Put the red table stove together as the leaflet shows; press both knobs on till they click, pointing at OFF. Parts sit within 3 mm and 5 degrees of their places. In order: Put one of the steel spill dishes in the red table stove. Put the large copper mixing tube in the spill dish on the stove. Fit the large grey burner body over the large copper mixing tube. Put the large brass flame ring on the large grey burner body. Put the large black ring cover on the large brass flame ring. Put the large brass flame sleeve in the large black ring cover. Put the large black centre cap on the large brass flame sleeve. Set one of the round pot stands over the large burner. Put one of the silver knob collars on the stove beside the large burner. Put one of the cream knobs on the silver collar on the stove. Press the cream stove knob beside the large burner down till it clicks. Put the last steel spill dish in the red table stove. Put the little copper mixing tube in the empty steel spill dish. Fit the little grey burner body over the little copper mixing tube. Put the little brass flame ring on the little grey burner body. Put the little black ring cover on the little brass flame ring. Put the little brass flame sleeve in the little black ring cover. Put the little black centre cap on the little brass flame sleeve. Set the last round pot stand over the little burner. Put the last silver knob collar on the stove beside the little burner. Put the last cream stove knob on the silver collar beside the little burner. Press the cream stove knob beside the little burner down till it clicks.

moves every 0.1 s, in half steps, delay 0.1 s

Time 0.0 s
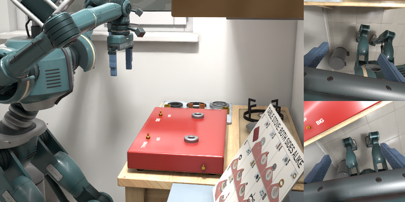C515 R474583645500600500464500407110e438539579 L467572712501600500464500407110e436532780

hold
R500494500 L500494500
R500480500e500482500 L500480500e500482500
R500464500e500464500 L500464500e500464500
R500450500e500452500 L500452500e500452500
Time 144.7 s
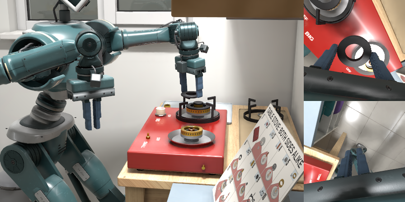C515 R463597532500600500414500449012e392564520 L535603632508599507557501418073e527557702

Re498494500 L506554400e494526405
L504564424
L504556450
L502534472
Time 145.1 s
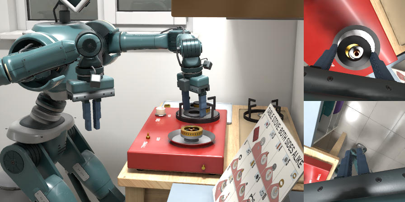C515 R463597532500600500414500449012e391563520 L536614615508599507557501418073e526563686

L501518490
hold
hold
hold
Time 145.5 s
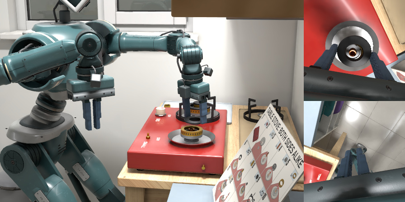C515 R463597532500600500414500449012e391563520 L536616613508599506557500418073e525564684

L492504495
L485510491
L485520489
L491528493
L494526496
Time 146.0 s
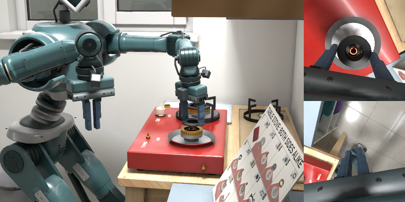C515 R463597532500600500414500449012e391563520 L534619611508599506557500418073e525566683

L498516498
L500506500
hold
hold
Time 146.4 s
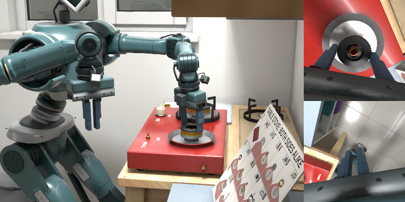C515 R463597532500600500414500449012e391563520 L534623611508599506557500418073e525567683

L500500500
L500500500500500500510
L500500500500500500509
hold
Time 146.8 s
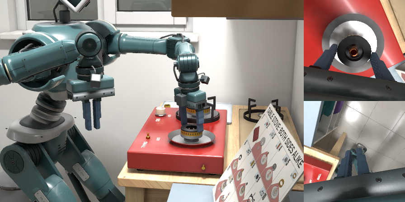C515 R463597532500600500414500449012e391563520 L534623611508599506557500418081e525567683

hold
L500498502
L500488504
L499474512
L497460540
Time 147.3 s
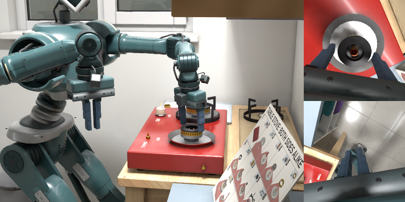C515 R463597532500600500414500449012e391563520 L533620612508599506557500418082e525566684

L492454572500500502460
L489460601498500502460
L488472619498500502463
L487482629
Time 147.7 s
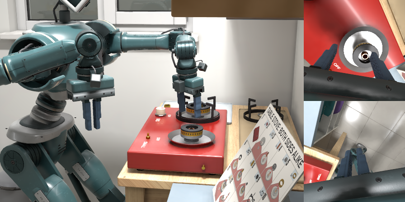C515 R463597532500600500414500449012e391563520 L532613628508600505557499418064e528562704

L487488631500500504500
L485492633
L485494631500500504500
L485494633
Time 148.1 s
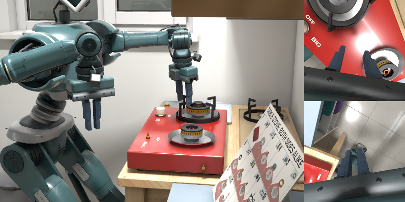C515 R463597532500600500414500449012e391563520 L529610655507600504557499418040e522563731

L485494633500500504500
L487492633
L487492631500500504500
L485494631
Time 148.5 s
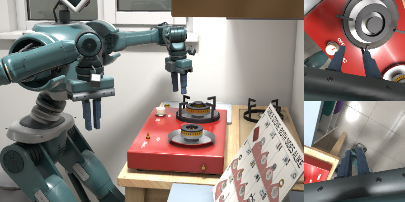C515 R463597532500600500414500449012e391563520 L526608683505600503557499418040e506564757

L485494633500500504500
L485492629500500504500
L487494629
L487500631500500502500
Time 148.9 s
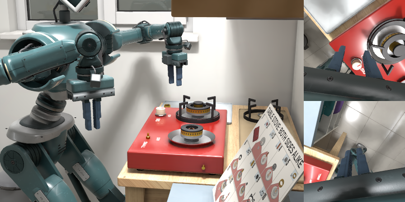C515 R463597532500600500414500449012e391563520 L523607710503600502557499418040e480564775

L487508631500500504500e380504538
L487524627500500504500e392506525
L488540621e402506516
L488558613500500502500e417500509
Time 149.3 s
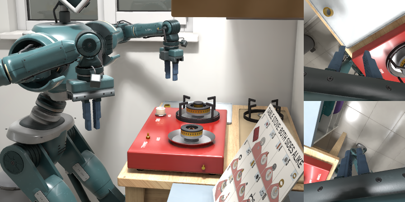C515 R463597532500600500414500449012e392563520 L520610738501600501557500418040e456565781

L489574603e438498503
L491580586500500502500e458496500
L492578568e474498500
L494558542
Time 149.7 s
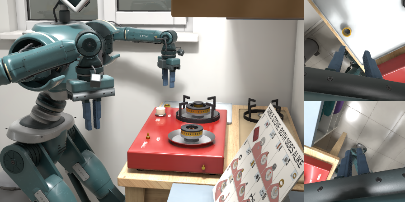C515 R463597532500600500414500449012e391563520 L518625758500600500557500418040e446564781

L498538524500500500500
L499518512
hold
hold
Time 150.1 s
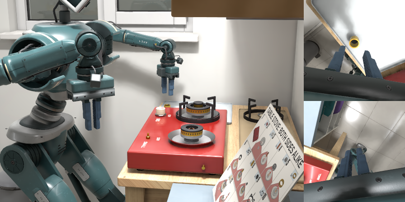C515 R463597532500600500414500449012e391563520 L517632763500600500557500418040e446564781

hold
hold
L500514498
L500530498
L500550498
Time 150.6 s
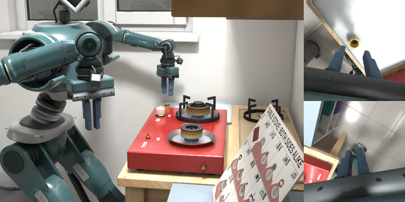C515 R463597532500600500414500449012e391563520 L517634763500600500557500418040e447564781

L500560498
L498550498e514506501
L498530498500500500485
L500514500
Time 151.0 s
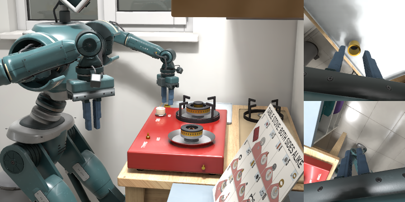C515 R463597532500600500414500449012e391563520 L517645762500600500557500418040e449564781

L500508500
hold
hold
L500504500500500500495
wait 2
L500490500
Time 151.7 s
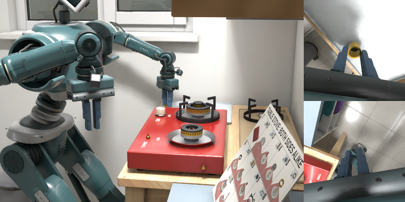C515 R463597532500600500414500449012e391563520 L517646762500600500557500418028e450564781

L500472498
L501442490
L504416478e488500499
L506404458e498508502
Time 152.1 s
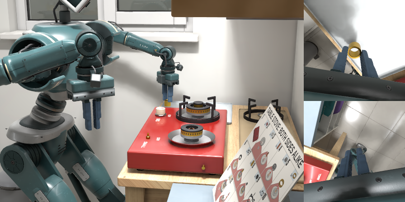C515 R463597532500600500414500449012e391563520 L517635760500600500557500418028e447564781

L510402435
L512416411
L513434395
L516452385500500500500
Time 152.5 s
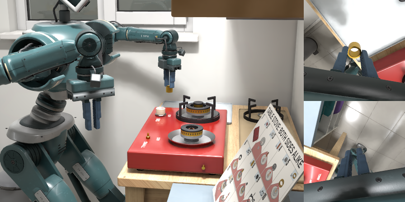C515 R463597532500600500414500449012e391563520 L519617743500600500557500418028e455564781

L516464379
L517472375
L516476377
L517476375
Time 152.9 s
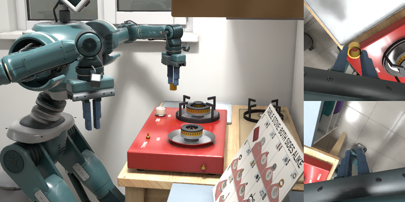C515 R463597532500600500414500449012e391563520 L523611717500600500557501418028e478564776

L517474375
L517474375e615488423
L516474377e608480413
L517474375500500498500
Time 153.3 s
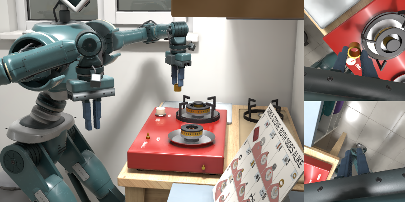C515 R463597532500600500414500449012e391563520 L526605691499600500557501418028e503562760

L515476375
L515474375
L517474373
L517476375
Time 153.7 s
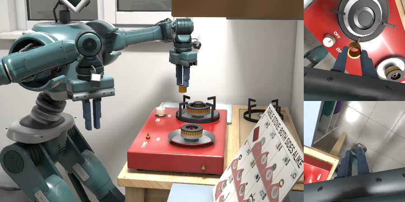C515 R463597532500600500414500449012e391563520 L530600664500600501557501418028e520558737

L517478375e540476381
L517486375
L517500375
L516522377
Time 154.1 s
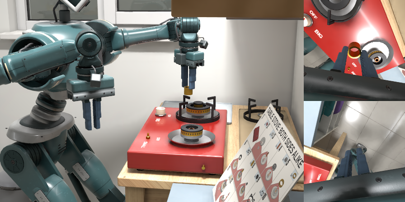C515 R463597532500600500414500449012e391563520 L533597638499600501557501418028e527554711

L516540381
L512556405
L510562425
L508552453
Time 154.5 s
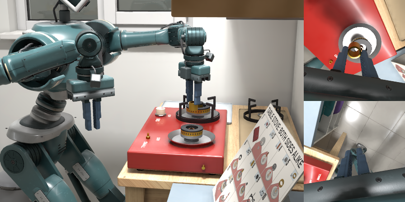C515 R463597532500600500414500449012e391563520 L535607617499600501557501418028e526559690

L506536472
L505518490
hold
hold
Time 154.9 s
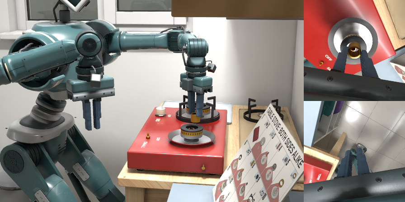C515 R463597532500600500414500449012e391563520 L536612613500600500557500418028e526561687

hold
L492504495
L485512491
L483524491
L489532493
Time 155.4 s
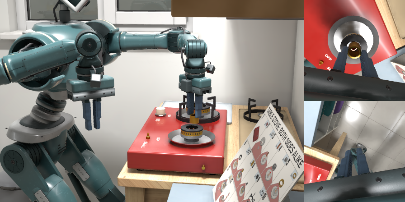C515 R463597532500600500414500449012e391563520 L534614612500600500557500418028e526562686

L494530496
L498522498
L500518500
L500516500
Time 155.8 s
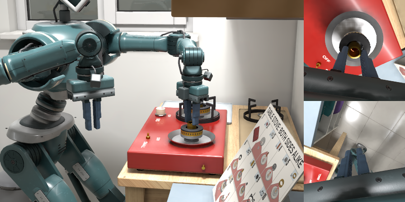C515 R463597532500600500414500449012e391563520 L533619611500600500557500418028e526565685

hold
L500502500
hold
hold
L500500500500500500510
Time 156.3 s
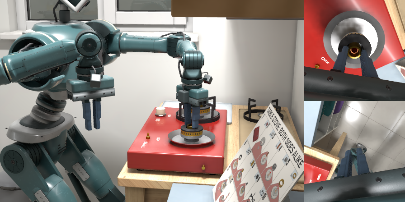C515 R463597532500600500414500449012e391563520 L533621611500600500557500418028e526566685

hold
hold
hold
L500494502
L501480506
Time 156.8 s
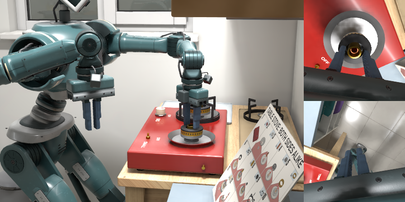C515 R463597532500600500414500449012e391563520 L533621611500600500557500418038e526566685

L508466527
L513456555
L521460588500500500504
L527470611
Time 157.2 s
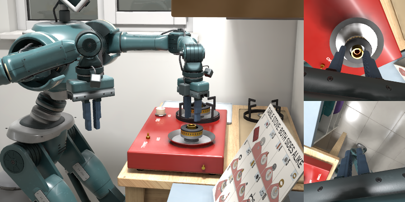C515 R463597532500600500414500449012e391563520 L535614619500600500557500418038e527562696

L530482625
L529492627
L531496629
L531498631
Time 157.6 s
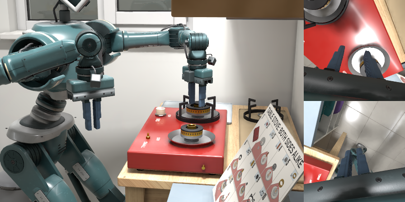C515 R463597532500600500414500449012e391563520 L541610645500600500557499418042e526561721

L529498627e463498609
L529498629e458498599
L529496627e452502592
L531496627e449504584
